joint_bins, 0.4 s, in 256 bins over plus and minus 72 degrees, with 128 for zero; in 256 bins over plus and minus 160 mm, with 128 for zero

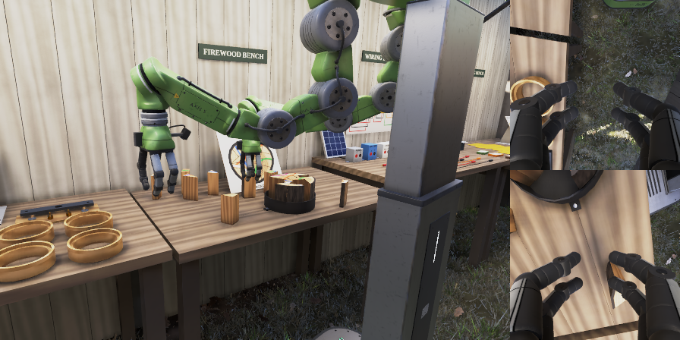R joints -40 10 42 49 134 127 19, 454 118 164, -1 -1 -100, -91 41 0, 33, tips 18 -24 146, 18 25 146, -18 25 146, -18 -24 146. L joints 62 -8 60 66 107 163 43, 279 567 250, 0 0 -100, -100 3 0, 43, tips 18 29 147, 18 -30 147, -18 -29 146, -18 30 146. Torso joints 806. Base. Camera -432 888 484, 72 -65 -25, -66 -75 2

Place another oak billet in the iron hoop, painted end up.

116 159 102 111 139 110 154 67 128 128 128 128 128 128 128 128 128 128 128 128 128 127 129 128 128 128 128 87 128 128 128 128 128 128 128 128 128 128 128 128 128 128 128 128
